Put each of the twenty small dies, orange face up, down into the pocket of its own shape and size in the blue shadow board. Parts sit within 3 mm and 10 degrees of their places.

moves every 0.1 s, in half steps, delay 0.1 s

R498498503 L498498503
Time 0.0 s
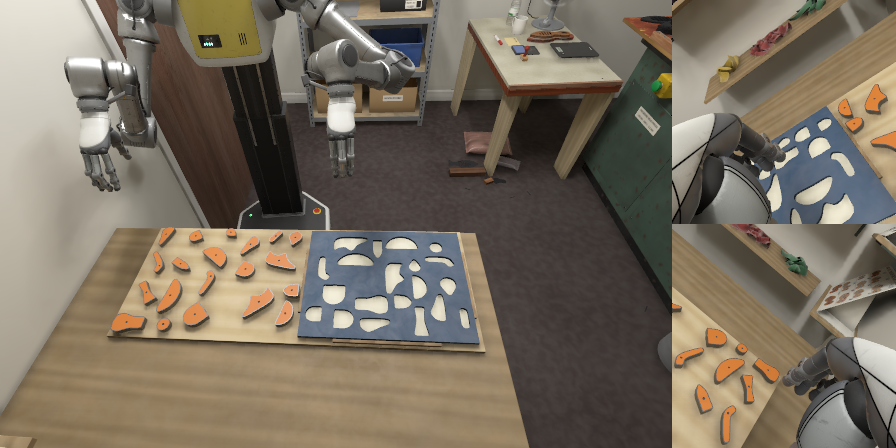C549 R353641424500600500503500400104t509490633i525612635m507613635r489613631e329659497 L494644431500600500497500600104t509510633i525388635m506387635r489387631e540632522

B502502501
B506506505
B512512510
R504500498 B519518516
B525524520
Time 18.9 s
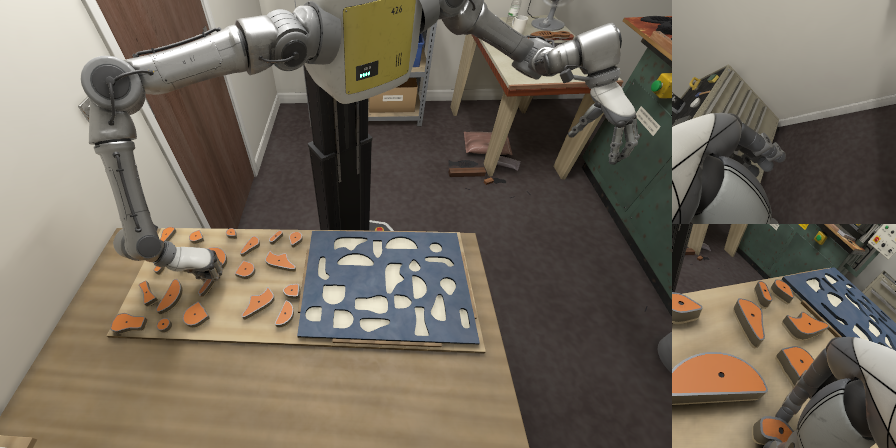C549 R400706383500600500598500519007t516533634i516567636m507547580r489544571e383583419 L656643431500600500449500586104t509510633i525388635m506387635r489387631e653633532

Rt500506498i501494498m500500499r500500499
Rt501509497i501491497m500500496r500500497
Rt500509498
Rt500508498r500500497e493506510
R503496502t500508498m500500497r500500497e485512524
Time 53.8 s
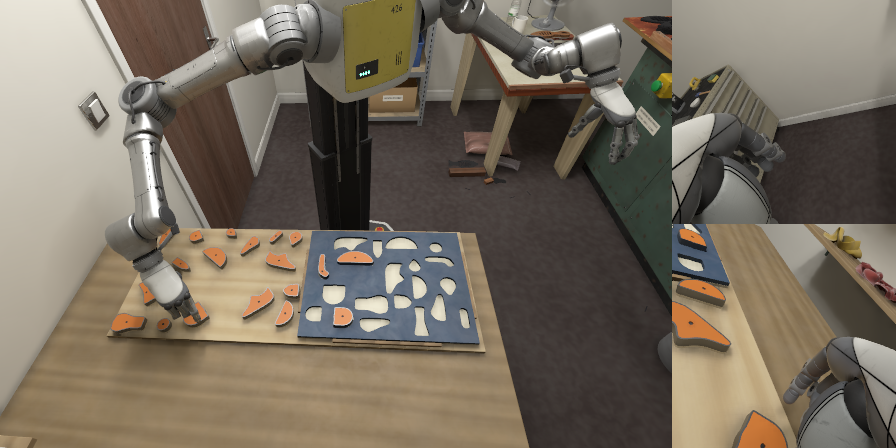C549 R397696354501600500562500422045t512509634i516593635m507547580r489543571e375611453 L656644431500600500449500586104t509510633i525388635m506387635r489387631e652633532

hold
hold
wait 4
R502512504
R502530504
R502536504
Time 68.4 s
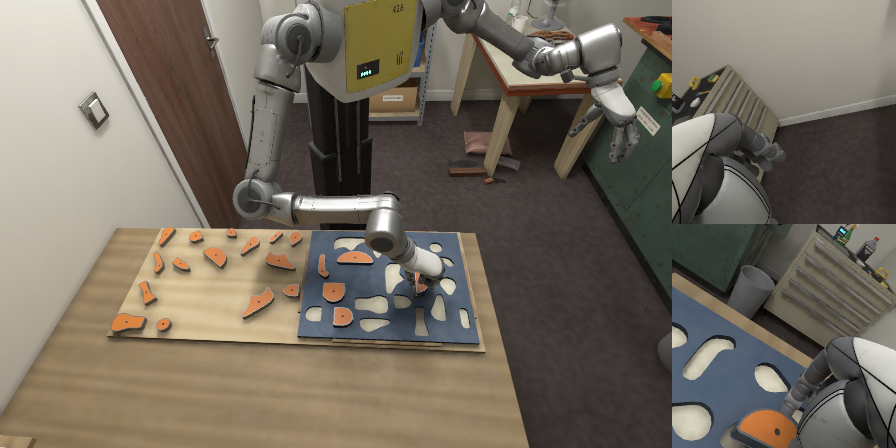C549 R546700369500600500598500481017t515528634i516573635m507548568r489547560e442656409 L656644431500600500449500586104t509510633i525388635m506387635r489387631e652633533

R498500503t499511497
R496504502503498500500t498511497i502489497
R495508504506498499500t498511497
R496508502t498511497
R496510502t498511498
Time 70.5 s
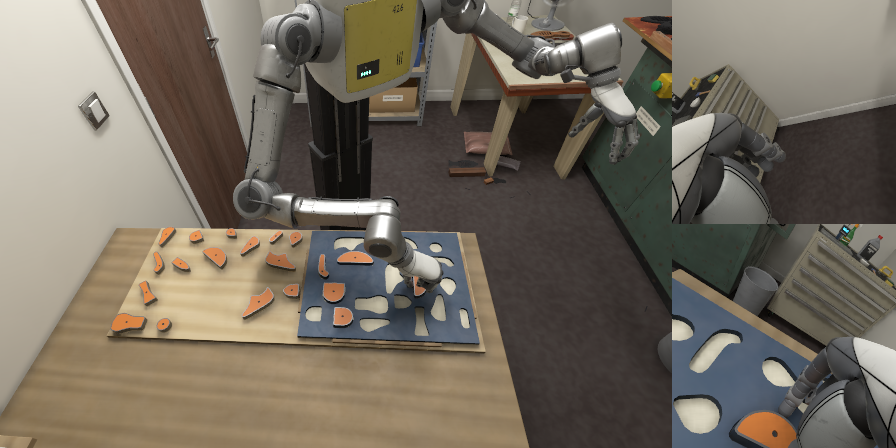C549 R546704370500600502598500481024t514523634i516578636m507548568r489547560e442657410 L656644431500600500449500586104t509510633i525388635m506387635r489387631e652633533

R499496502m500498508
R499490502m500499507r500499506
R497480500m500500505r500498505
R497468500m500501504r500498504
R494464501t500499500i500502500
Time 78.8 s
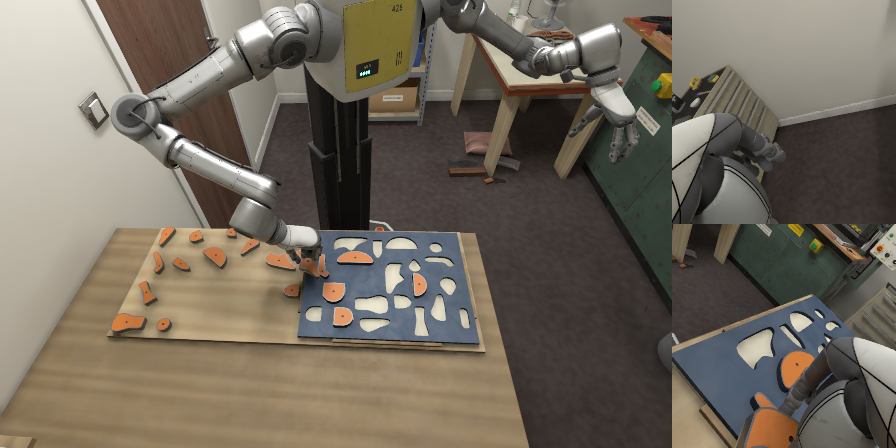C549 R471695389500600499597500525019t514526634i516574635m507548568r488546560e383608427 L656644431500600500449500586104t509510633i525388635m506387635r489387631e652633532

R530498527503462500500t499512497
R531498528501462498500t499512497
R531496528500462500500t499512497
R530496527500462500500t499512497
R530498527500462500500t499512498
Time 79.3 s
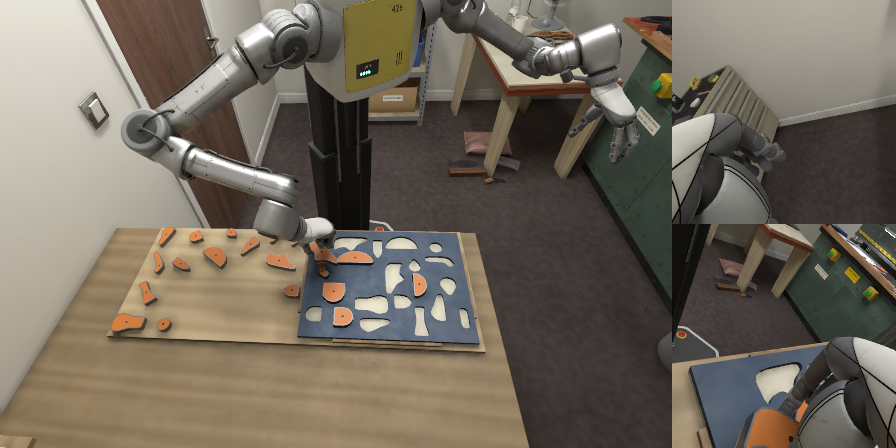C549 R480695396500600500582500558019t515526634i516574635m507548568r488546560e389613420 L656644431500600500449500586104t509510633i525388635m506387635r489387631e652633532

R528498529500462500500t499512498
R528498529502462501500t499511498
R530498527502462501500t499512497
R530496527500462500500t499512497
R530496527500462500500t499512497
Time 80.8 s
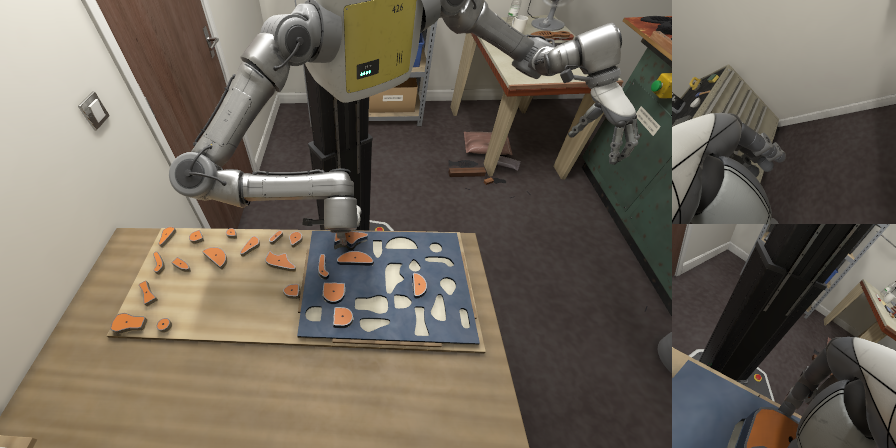C549 R497700411500600500520500598019t514525634i516574635m507548568r488546560e413632404 L656644431500600500449500586104t509510633i525388635m506387635r489387631e652633532

Rt498512497
R499498502501500498500t498512497
R498502503500498493500t498512497
R496506502500496487500t498512498
R493508502499496484500t498512498e483506520
R493510502500498487500t498512498e487506518
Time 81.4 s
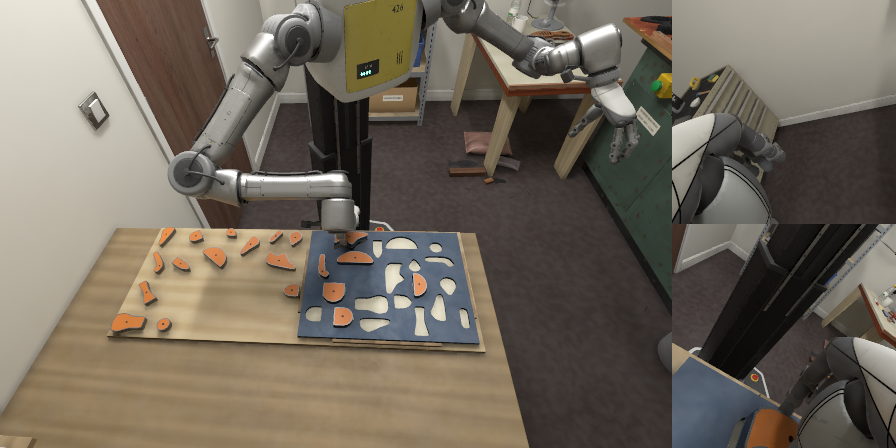C549 R497701411505600500519499598019t514526634i517574635m507548568r488546560e411632405 L656644431500600500449500586104t509510633i525388635m506387635r489387631e652633532

R498510503t498512497
R499510502t498512497
R499508502t498512497
Rt498512497
Rt498512497
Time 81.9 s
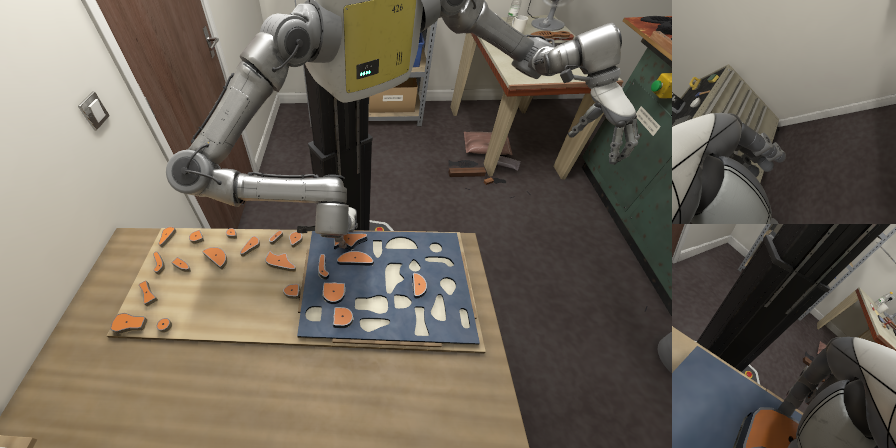C549 R496704411510599500518498598019t514525634i517573635m507548568r488546560e409633408 L656644431500600500449500586104t509510633i525388635m506387635r489387631e652633532

Rt498512498
Rt498512498
Rt498512498
Rt499508498i501492498
Rt499502500i500498500
Rt500499500i500501500
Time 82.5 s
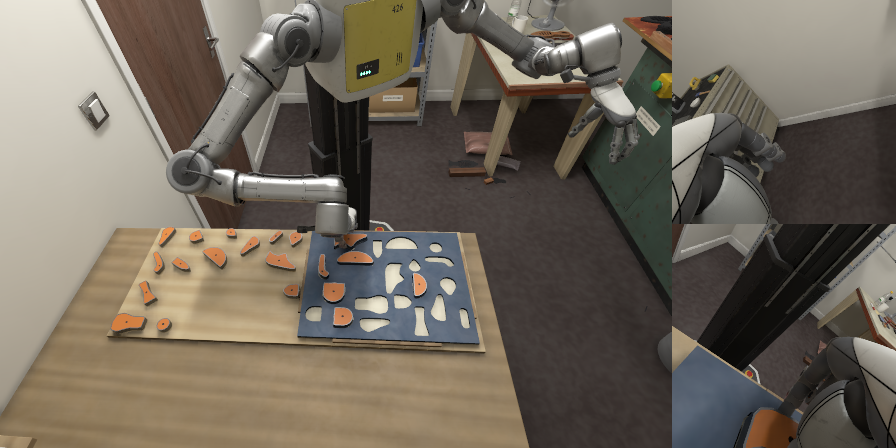C549 R496704411510599500518498598020t514525634i517574635m507548568r488546560e409633408 L656644431500600500449500586104t509510633i525388635m506387635r489387631e652633532

hold
Rt500499500i500501500
Rt500499500
Rt499496500i500503500
Rt499495500i500503500
hold
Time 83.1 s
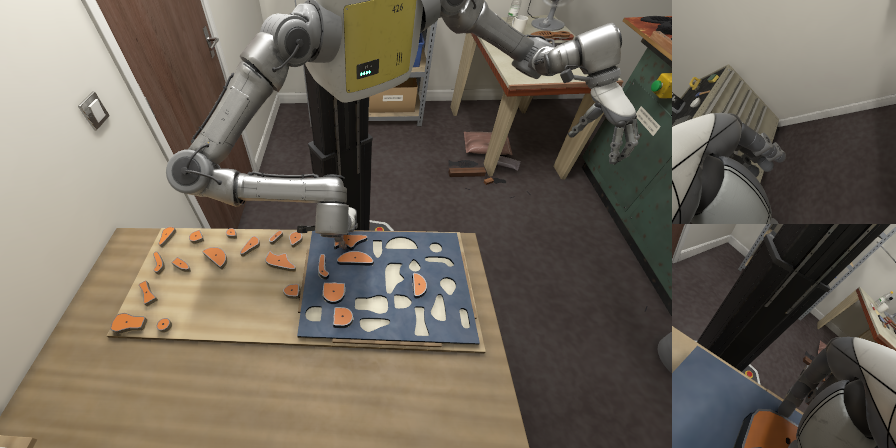C549 R496704411510599500518498598023t514523634i516576635m507548568r488546560e409633408 L656644431500600500449500586104t509510633i525388635m506387635r489387631e652633532

Rt499496500
R499498502t500498499
R499492502
R499482502t500501500i500501500m500499503r500499503
R499472502t500502500i500502500m500499506r501498506
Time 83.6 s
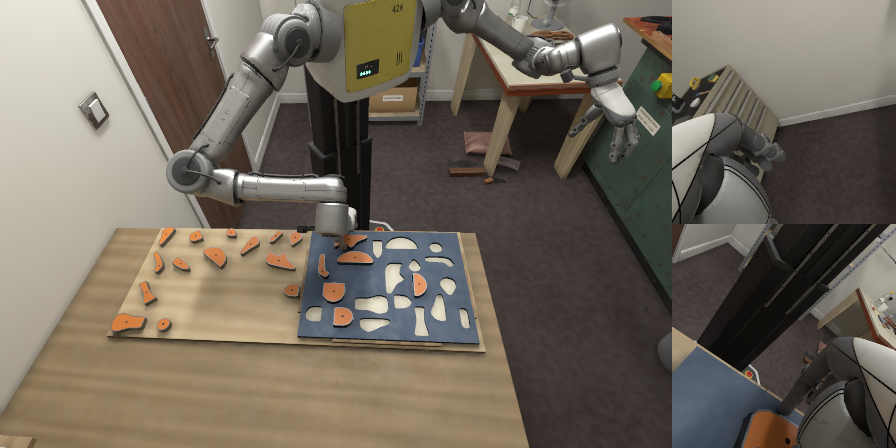C549 R496703411510599500518498598029t513518633i516579635m507548568r488546560e409632408 L656644431500600500449500586104t509510633i525388635m506387635r489387631e652633532

R499466502t500500501i500504500m500500506r501498508
R495466504500504500500t500499500i500504500m500500507r501498507
R488470503500510500500m500500506r500499505
R479478504502518501500
R470484507502524501500m499500503r500500502
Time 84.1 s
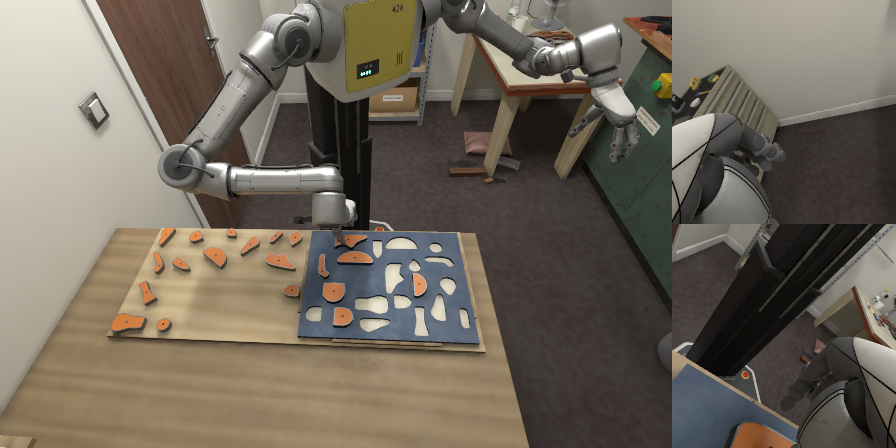C549 R495695411510600499521499598031t513518634i516583635m507547577r490543569e406628407 L656644431500600500449500586104t509510633i525388635m506387635r489387631e652633532

R462490507500530503500
R460494507500534503500
R458498509500536503500
R458500509500536503500
R458500506500536503500
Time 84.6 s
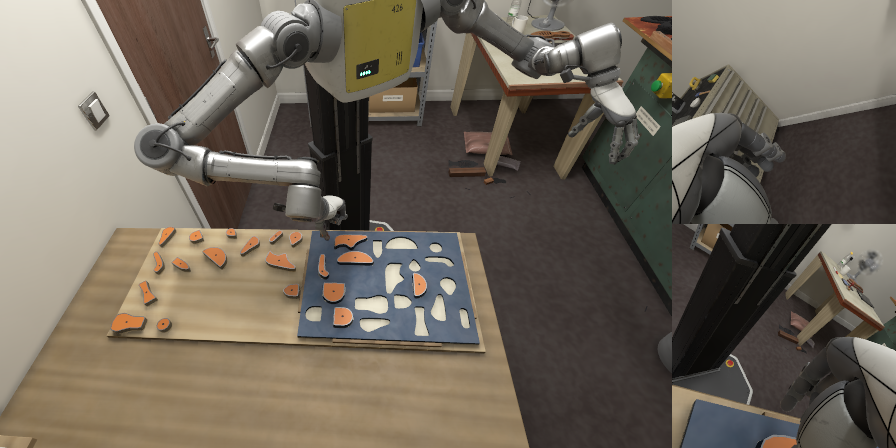C549 R486693413507600498548499588031t513518634i516583635m506547580r489543571e394619415 L656644431500600500449500586104t509510633i525388635m506387635r489387631e652633532

R460498507502536501500
R460498507502536501500
R460500507500536503500
R457500508500534503500
R458500509503534502500
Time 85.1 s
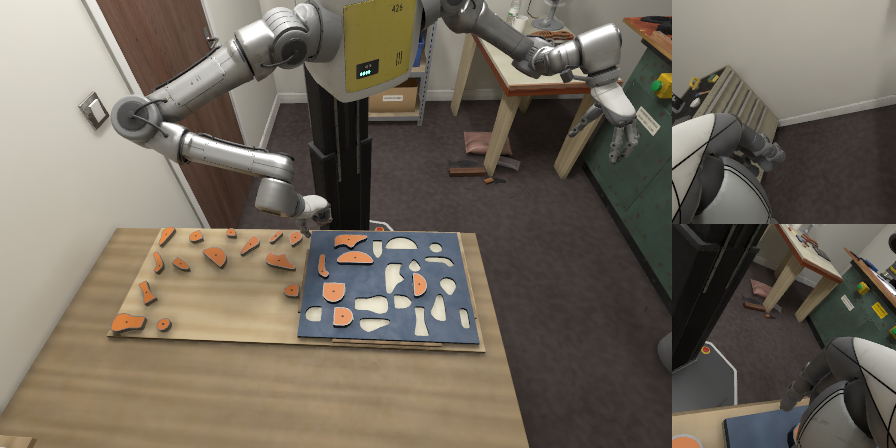C549 R473693414503600497576499564031t513518634i516583635m506547580r489543571e381603428 L656644431500600500449500586104t509510633i525388635m506387635r489387631e652633532

R460500507503536502500e474460538
R460500507502536501500
R461500508502532501500
R467502508502528501500
R474506505500522503500
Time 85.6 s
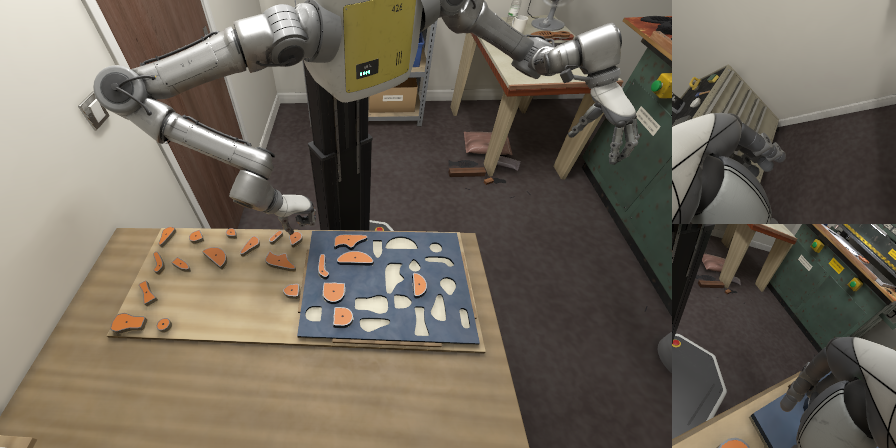C549 R463693416501600500593499537031t513518634i516583635m506547580r489543571e376593437 L656644431500600500449500586104t509510633i525388635m506387635r489387631e652633532

R479510504500516503500
R488512503500512500500
R493512502
hold
hold
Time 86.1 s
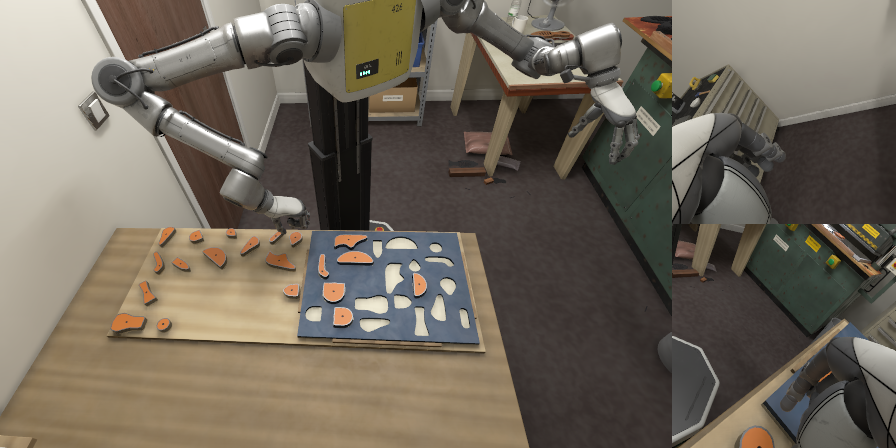C549 R459696416501600500596499526031t513518634i516583635m506547580r489543571e374593440 L656644431500600500449500586104t509510633i525388635m506387635r489387631e652633532

R499502502
R500516503499502502500
R500530503
R500536503
R499534502
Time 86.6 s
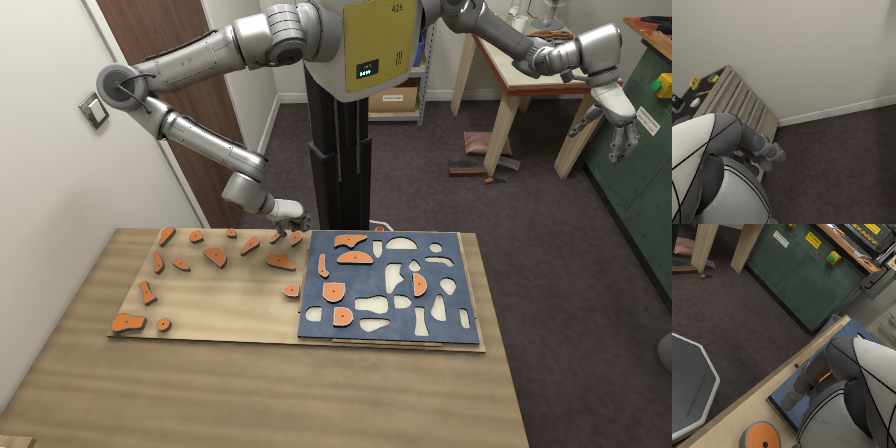C549 R459700416500600500597500526031t513518634i516583635m506547580r489543571e375597442 L656644431500600500449500586104t509510633i525388635m506387635r489387631e652633532

R499526502
R500516500
R500506503
hold
hold
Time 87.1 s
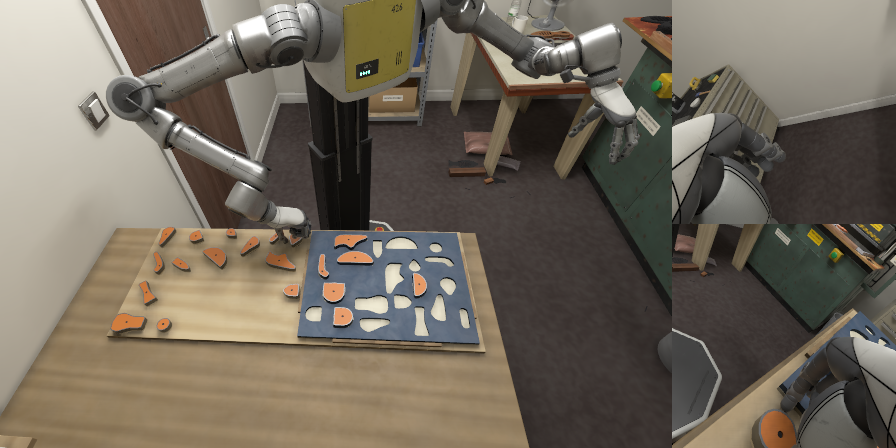C549 R459706416500600500597500526031t513518634i516583635m506547580r489543571e375604443 L656644431500600500449500586104t509510633i525388635m506387635r489387631e652633532

Rt500501500i500498500
Rt501505500i500495500
Rt501508500i500492500
Rt502509500i500495500
Rt501503500i500495500
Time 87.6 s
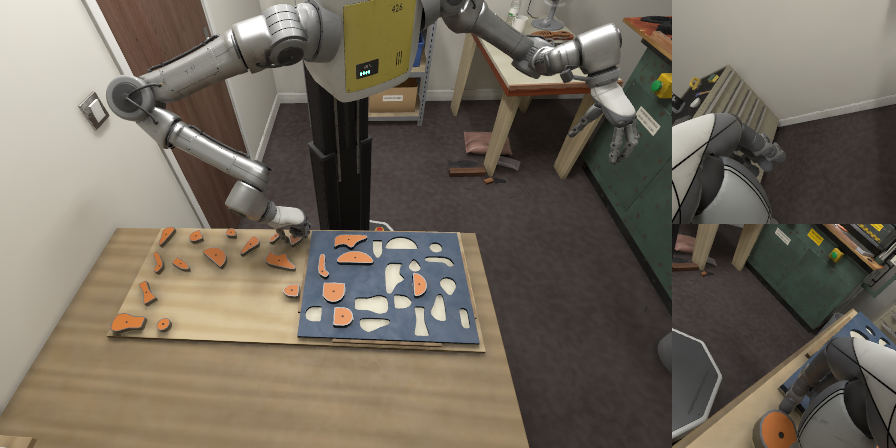C549 R459706416500600500597500526023t514523634i517578635m506547580r489543571e375604443 L656644431500600500449500586104t509510633i525388635m506387635r489387631e652633532

Rt500499500i500498500
Rt500502500i501493499m500500499r500500499
Rt500507499i501490498m501500496r500500497
Rt500508498
R499492502t501510498i500491498m500500497r500500497
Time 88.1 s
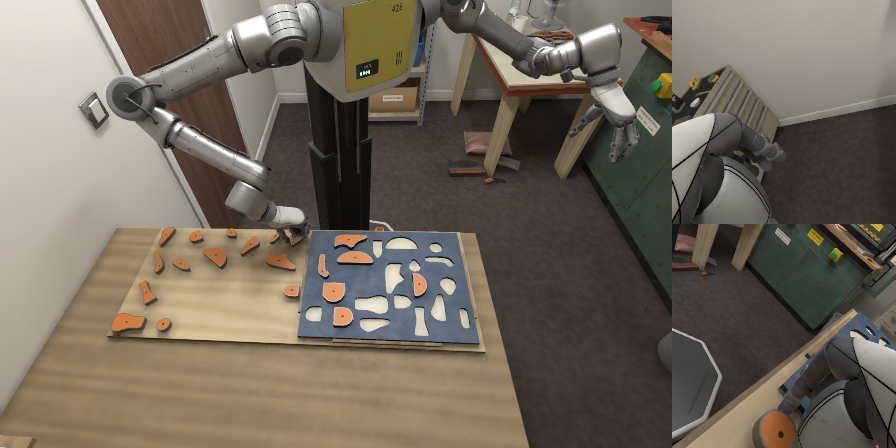C549 R459706416500600500597500526021t514524634i517575635m507547577r490543569e375603443 L656644431500600500449500586104t509510633i525388635m506387635r489387631e652633532

R499484502t500510498m500500497r500500497
R499470502t501510498m500500497r500500497
R503462500t501509498m500500497r500500497
R514462498t500509498m500500497r500501497
R529470492500498500500t500509499m500500497r500501497
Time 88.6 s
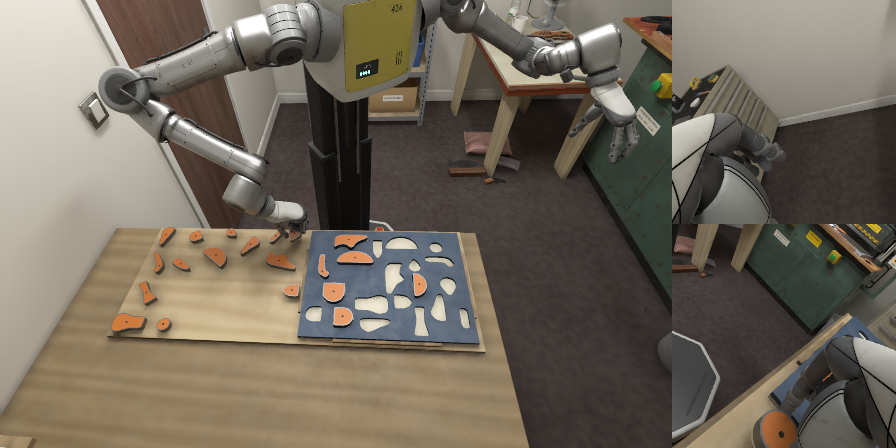C549 R459699416500600500597500526021t514524634i516576635m507547573r490543565e375598442 L656644431500600500449500586104t509510633i525388635m506387635r489387631e652633532

R550478480500496500500t500509499m500500497r500501497
R572484471500496500500t500509499m500500497
R589490464501496498500t500510498m500501498r500501498e536588462
R599492461501494498500t500510498m500501498e550600453
R603494459500494500500t500510498m500501499r499502499
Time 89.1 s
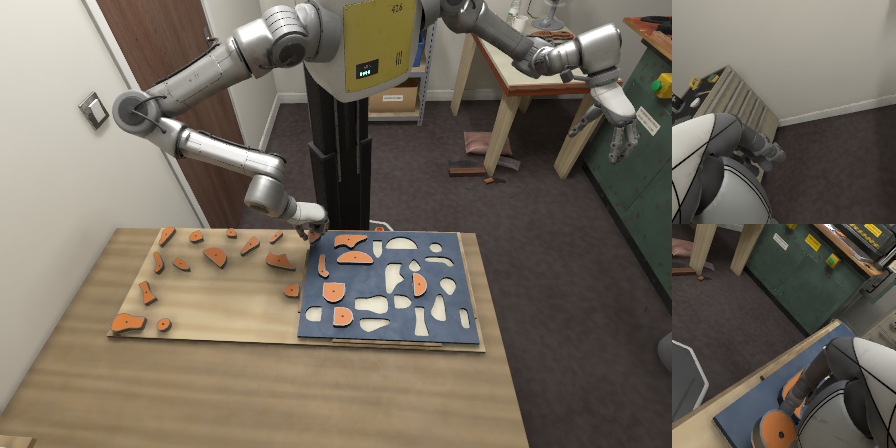C549 R477695409500600500596500529021t514524634i516575635m507548569r489545561e380609435 L656644431500600500449500586104t509510633i525388635m506387635r489387631e652633532

R605496459498494499500t500509498
R605496459498494499500t500509498
R605496459498494499500t500509498
R605498459498494499500t500509498
R605498459500494497500t500509498
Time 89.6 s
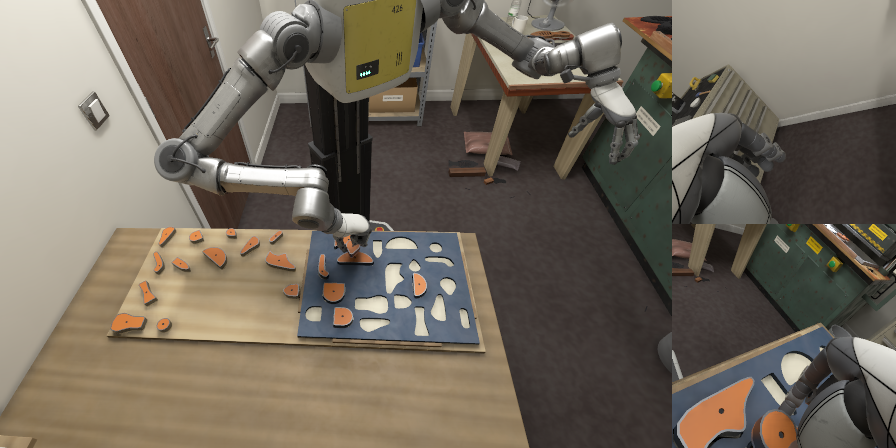C549 R505695397499600500594501535021t514524634i516575635m507548568r489547560e400632418 L656644431500600500449500586104t509510633i525388635m506387635r489387631e652633532

R603496459501494498500t500509498
R603496459500494500500t500509498
R603496459498496499500t500509498e607532453
R605496459498496499500t500509499e611526458
R603496459498494499500t499509499
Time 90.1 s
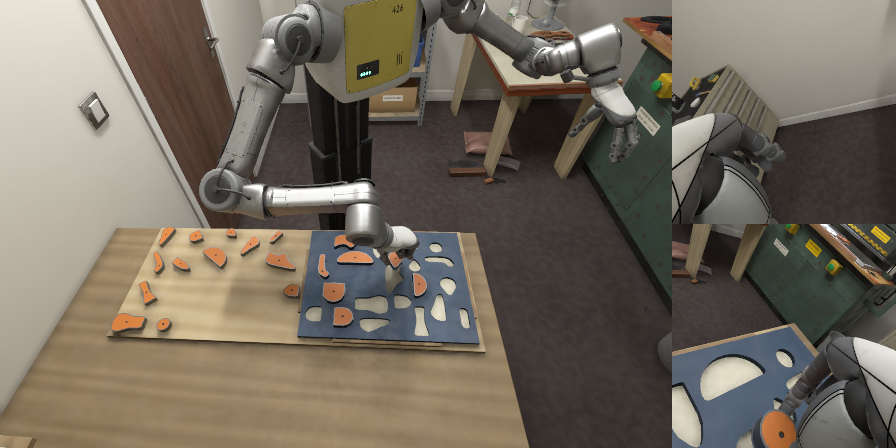C549 R534695385500600501592500540021t514524634i516575635m507548568r489547560e427643403 L656644431500600500449500586104t509510633i525388635m506387635r489387631e652633532

R601498458498494499500t499509499
R593500462498494499500t499510498
R582502467t499510498
R566508475497498498500t499510498
R549514481497498498500t499509498
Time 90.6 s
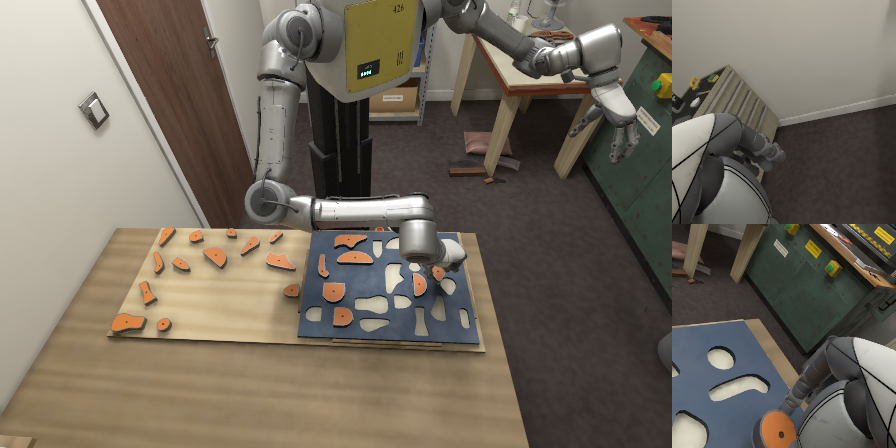C549 R559696375499600501590500544021t514524634i516576635m507548568r489547560e455644393 L657644431500600500449500586104t509510633i525388635m506387635r489387631e652633533

R530518487t499509498
R513516492t499509498
R504510498t499509498
Rt499509498
Rt499509498
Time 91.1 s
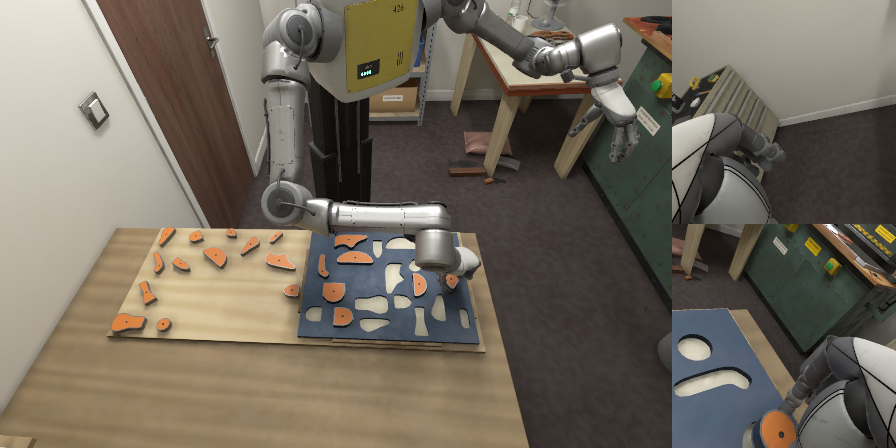C549 R566700372500600500589500545021t514524634i516575635m507548568r489547560e464645392 L656644431500600500449500586104t509510633i525388635m506387635r489387631e652633533

Rt499509498
Rt499509498
Rt499509498
R496498499t499509498
R496498499500498500500t499509498
Rt499509498
R496498502t499509498
Rt499509498
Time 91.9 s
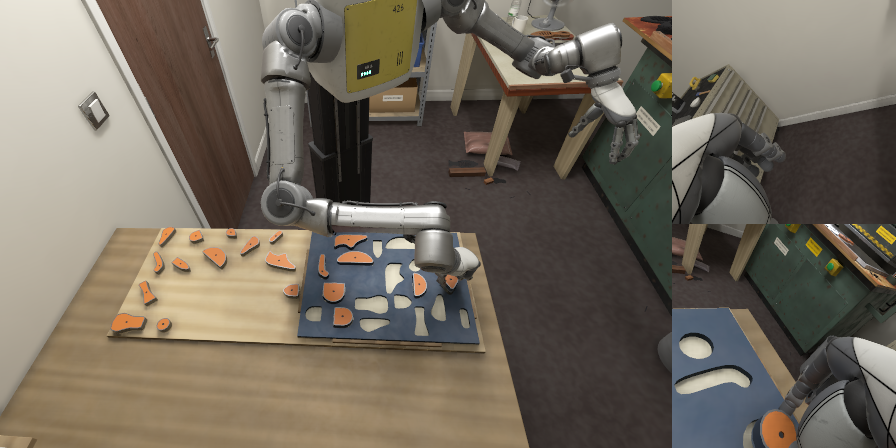C549 R565700372500600500589500546021t514524634i516575635m507548568r489547560e464645392 L656644431500600500449500586104t509510633i525388635m506387635r489387631e652633533

Rt499509498
R499500502t498509498
R499504502t498509498
R499508502t498509499
R497510500t498509499
R497510500t498509498
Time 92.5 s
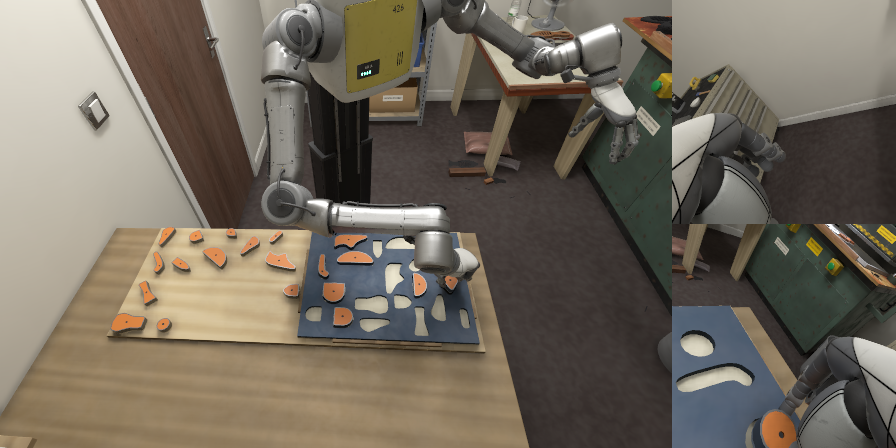C549 R565702372500600500589500546022t514524634i516575635m507548568r489547560e464645392 L656644431500600500449500586104t509510633i525388635m506387635r489387631e652633533

R498510503t498510498
R498506503t498510498
Rt498509498
R497500500t498509498
Rt498509498
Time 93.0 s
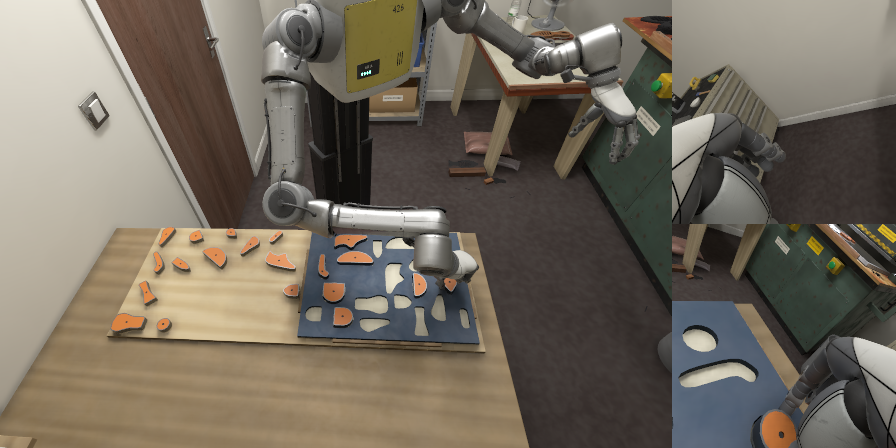C549 R565704372500600500589500546022t514524634i516575635m507548568r489547560e465646393 L656644431500600500449500586104t509510633i525388635m506387635r489387631e652633533

Rt498509498
Rt499505499i501495499
Rt500501500i500499500
Rt500499500i500501500
Ri500501500
Rt500499500i500501500
Ri500501500
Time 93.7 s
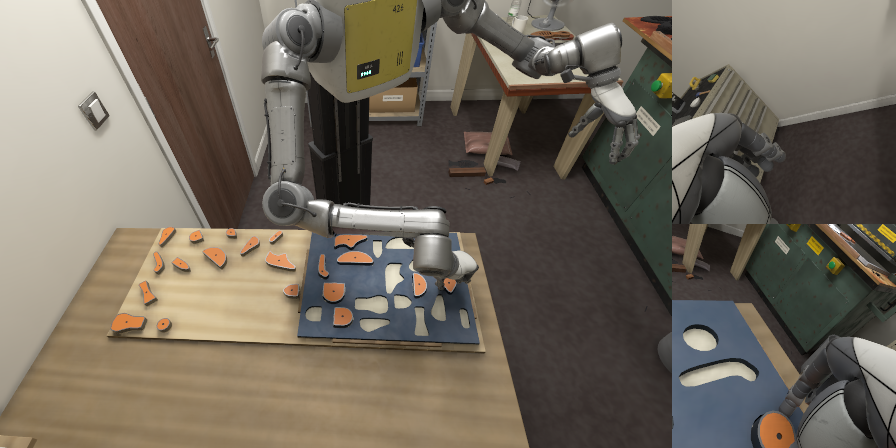C549 R565704372500600500589500546024t514522634i516577635m507548568r489547560e465646393 L656644431500600500449500586104t509510633i525388635m506387635r489387631e652633533

Rt500497500i500504500
Ri500504500
hold
Rt500500499i500501500
R499494502t500501500
R499488502
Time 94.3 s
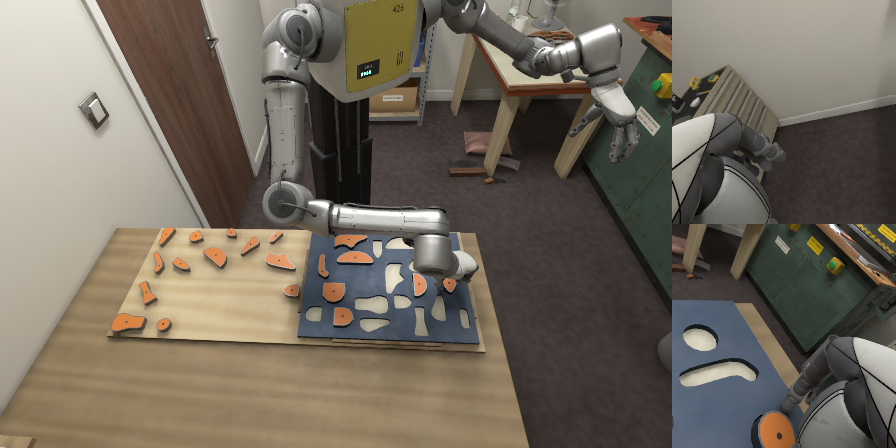C549 R565704372500600500589500546028t514520633i516581635m507548568r489547560e465646393 L656644431500600500449500586104t509510633i525388635m506387635r489387631e652633533

R497478500m500499505r500498504
R496468502t500499500i500501500m500499506r500499506
R492464504501502498500t500502500i500497500m500499512r501497510
R480466507501506498500t501504500i500495500
R462474514500510500500
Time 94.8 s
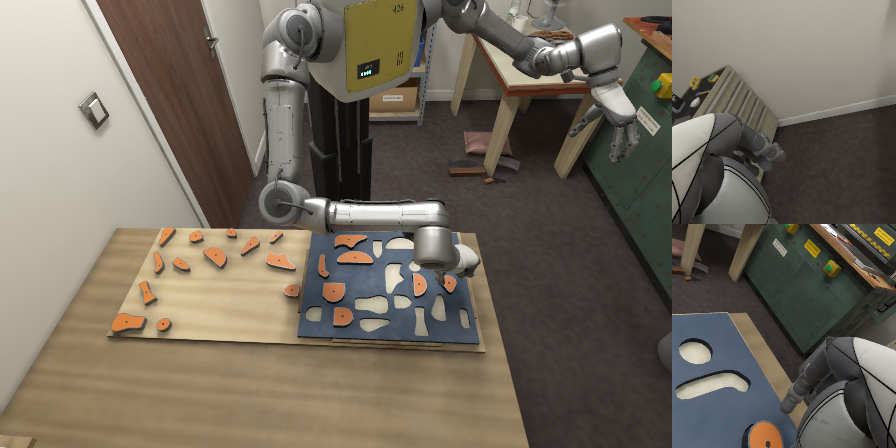C549 R565697372500600500589500545026t514521634i516580635m507547577r489544568e463644392 L657644431500600500449500586104t509510633i525388635m506387635r489387631e652633533

R442480521500514500500t501504500i500495500
R422486527500520500500t500503500i500496500
R408492533500524500500t500503500
R400496537500526500500t500500501i500499500
R397498538503526500500t500503499i500495499m500500499e397510558
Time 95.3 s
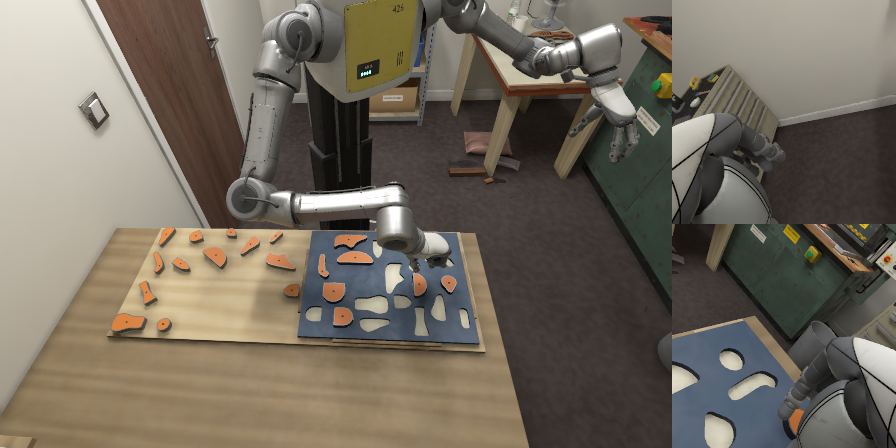C549 R546693379500600499596500529018t515526634i516574635m507547580r490543571e443646397 L656644431500600500449500586104t509510633i525388635m506387635r489387631e652633533

R397502538503528500500t500499500i500499500m499500500
R400502537502528501500t500502500
R400502537500526503500t500505499i500497499m500500499r500500499
R398502539500526500500t500501500i500501500m501500500r500500501
R397502538500526500500m501500500
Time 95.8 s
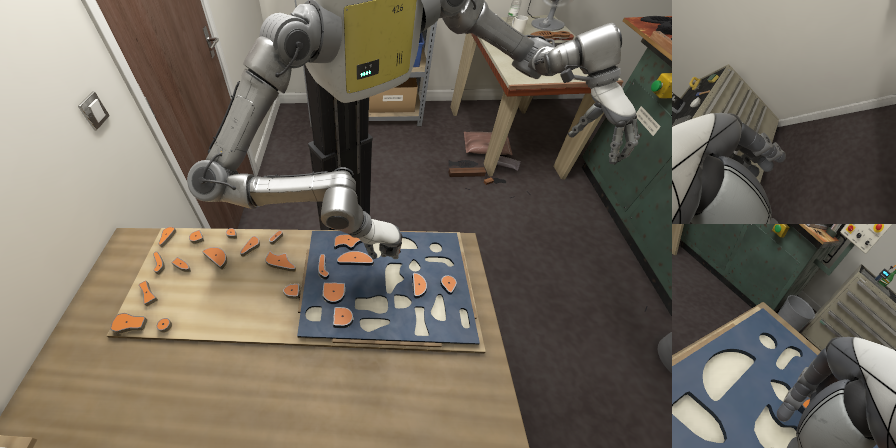C549 R519693389501600500600499504013t515529634i517571635m507547580r490543571e415646415 L656644431500600500449500586104t509510633i525388635m506387635r489387631e652633532

R397502538502528501500m500500501r500500501e416476592
R397502538500528503500e423472597
R398502539499526502500e426466602
R398502539499526502500
R397502538502528501500
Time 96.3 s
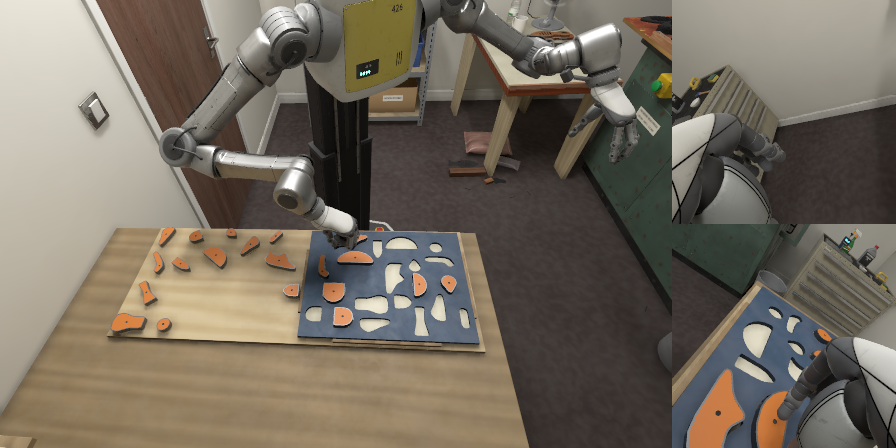C549 R492693399501600500598499479016t515528634i517573635m507547580r490543572e392638441 L656644431500600500449500586104t509510633i525388635m506387635r489387631e652633532

R397502538502528501500
R398502539499528502500
R398502539499528502500
R397502538500526503500e473444612
R401504536500526503500e484446605
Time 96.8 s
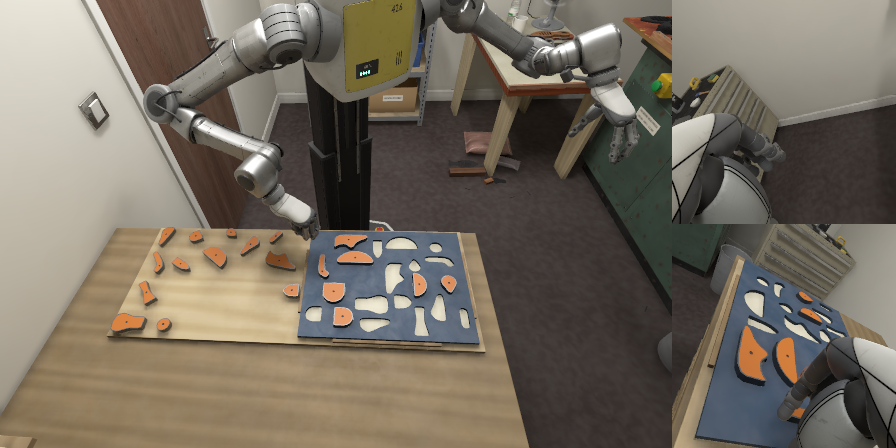C549 R466693409501600500589499455016t515528634i517573635m507547580r490543572e378623471 L656644431500600500449500586104t509510633i525388635m506387635r489387631e652633532

R409506535499524502500e492448591
R420508530499522502500e497456578
R438510523499516502500e501470558
R455512517499512502500e505484541
R472512511502508501500e505496526
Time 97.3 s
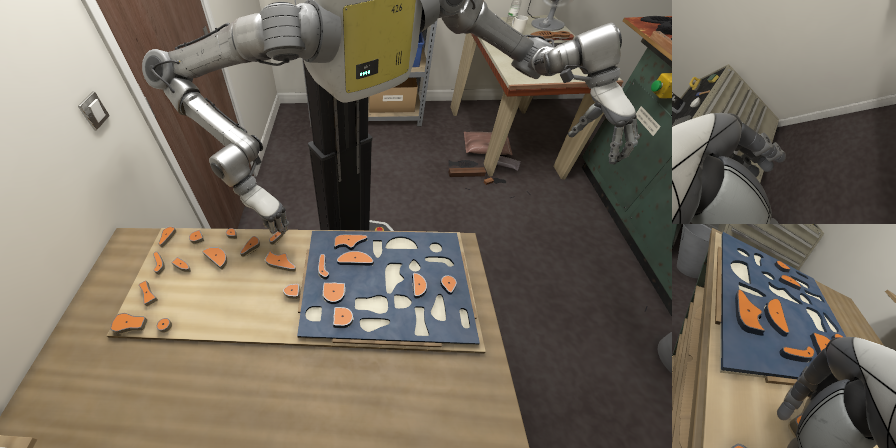C549 R445695416501600500579499439016t515528634i517573635m507547580r490543572e376610493 L656644431500600500449500586104t509510633i525388635m506387635r489387631e652633532

R485510506e505504514
Re502502504
hold
hold
hold
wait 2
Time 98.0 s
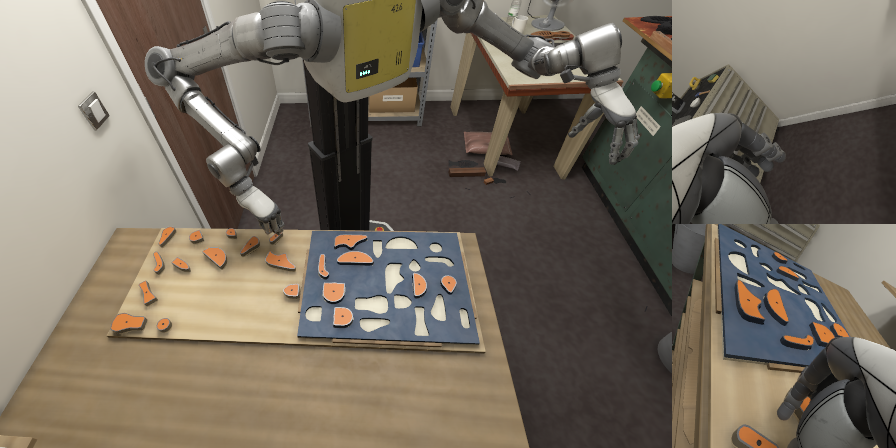C549 R443696417500600501578500437016t515528634i517573635m507547580r490543572e376609496 L656644431500600500449500586104t509510633i525388635m506387635r489387631e652633532

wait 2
R500516500
R500534500497502500500
R500538500
R499534504500500500500
R499526502
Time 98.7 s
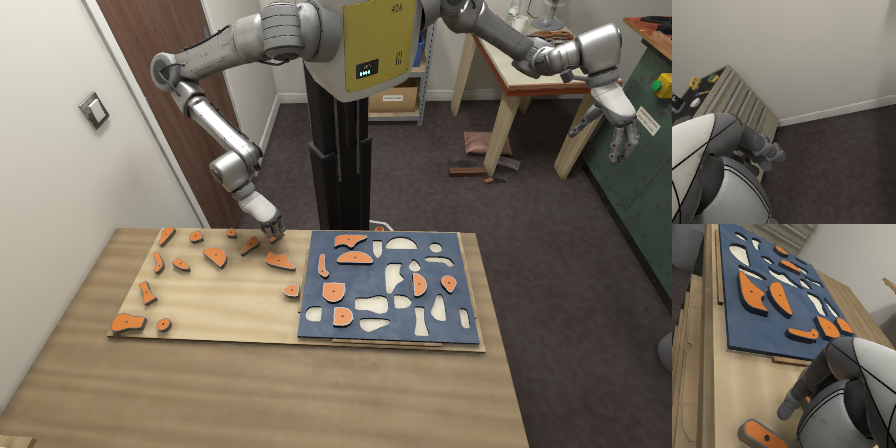C549 R443702417500600500577499436016t515528634i517573635m507547580r490543572e378614497 L656644431500600500449500586104t509510633i525388635m506387635r489387631e652633532

R499518502
hold
hold
Rt500501500i499499500
Rt501505500i500496500
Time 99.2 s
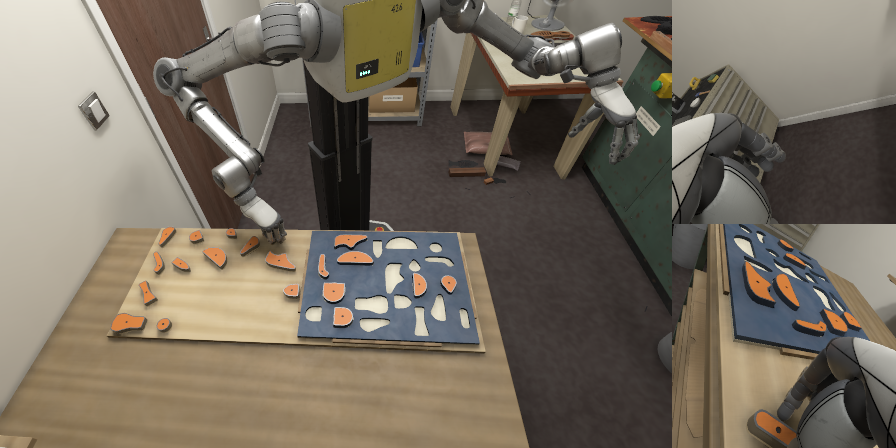C549 R443706417500600500577500437016t515528634i517573635m507547580r490543572e379617497 L656644431500600500449500586104t509510633i525388635m506387635r489387631e652633532

Rt501508500i500492500
Rt502510500i501490500
Rt500503499i500496499m500500499r500500499
Rt500506498i501493498m500500496r500500497
Rt500506498
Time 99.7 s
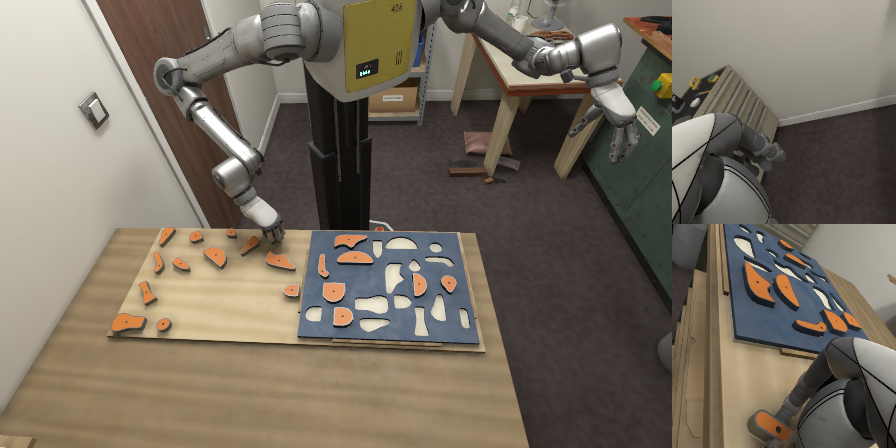C549 R443706417500600500577500437006t516534634i517565635m507547579r490543571e379617497 L656644431500600500449500586104t509510633i525388635m506387635r489387631e652633532

R499492502t500507498r500500497
R500484500t500507498m500500497r500500497
R499472502t500507498m500500497r500500497
R502462501t500507499m500500497r500500497
R511462496500498500500t500506499m500500497r500500497
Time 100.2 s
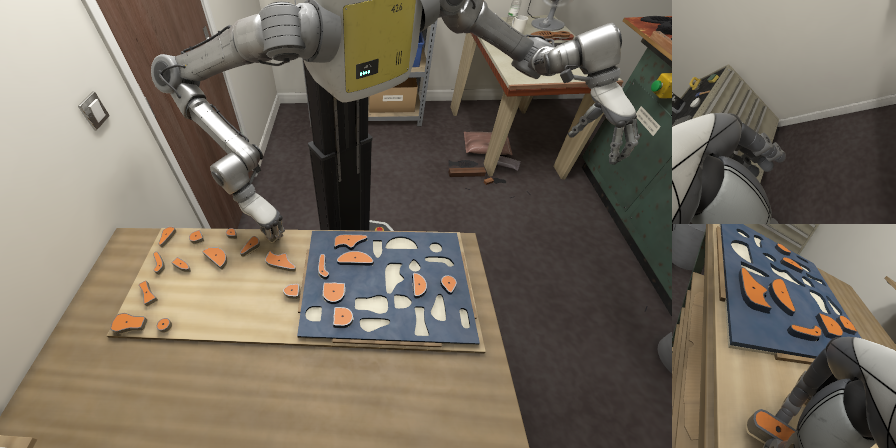C549 R443701417500600500577500436005t516535634i517565635m507547574r490543566e378613497 L656644431500600500449500586104t509510633i525388635m506387635r489387631e652633532

R524470488500496500500
R545478476500494500500t500507498m500500497r500501497
R564484465500492500500
R581488455500488500500t500507498m500500497
R590492450500486500500t500506498m500501498r500502499
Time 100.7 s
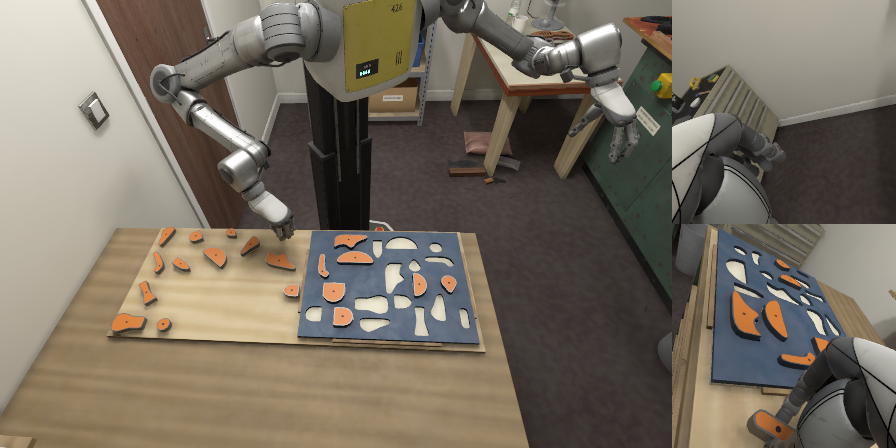C549 R454696411500600500580500441005t516535634i517565635m507547571r490544562e378619489 L656644431500600500449500586104t509510633i525388635m506387635r489387631e652633532

R594496448498486499500
R595496449500488497500
R594496451501488498500
R594496451500486500500e555566399
R594496451498486499500
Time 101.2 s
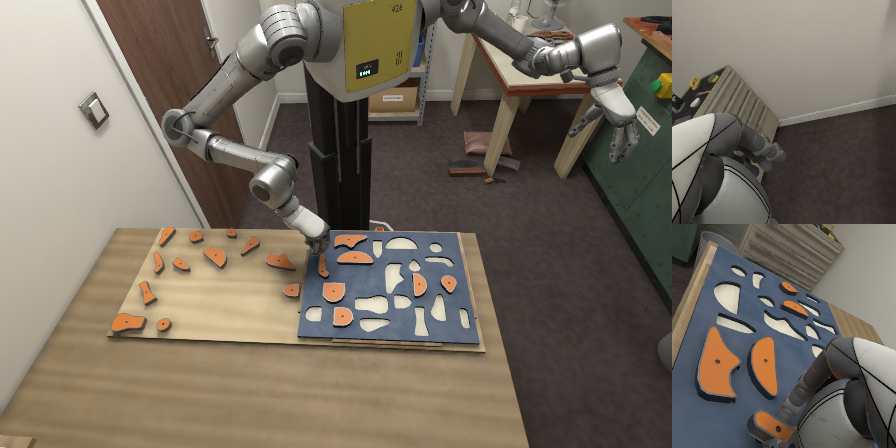C549 R482695395500600500588500452005t516535634i517565635m507548569r489546561e390641458 L656644431500600500449500586104t509510633i525388635m506387635r489387631e652633532

R595498449498486499500
R595498449501488498500
R595496449501488498500
R593496449498486499500
R593496449498486499500
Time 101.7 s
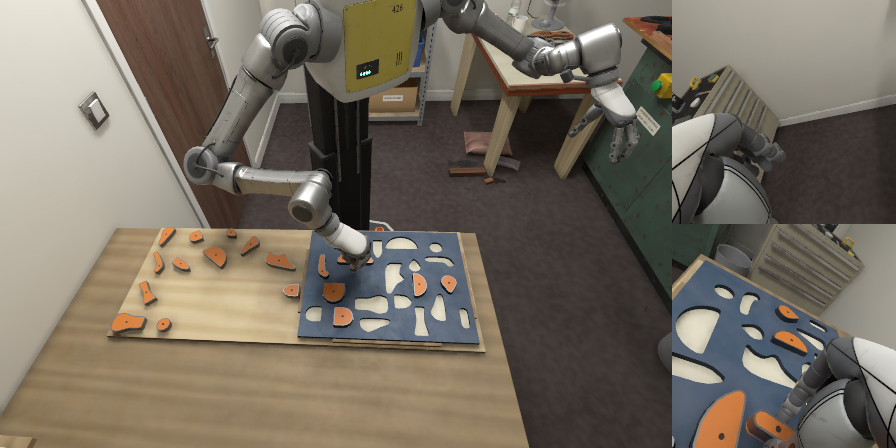C549 R506695382500600500593501462005t516535634i517565635m507548569r489546561e405651437 L656644431500600500449500586104t509510633i525388635m506387635r489387631e652633532

R594496451500488497500
R595496449500488497500
R593496449498486499500e593510432
R594496448498486499500
R593496449498488499500
